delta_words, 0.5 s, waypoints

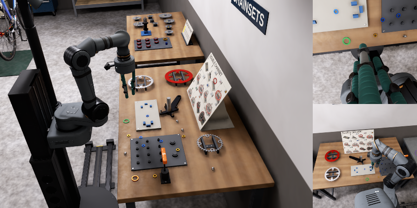R -188 832 1321, 1 100 0, 67 -1 -74, 34. Base. Camera 1070, -3 57 82, 100 5 0

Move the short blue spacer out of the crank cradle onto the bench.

R left 9 up 2 away 14 tipaway 1 ccw 2 tipleft 1 open 1
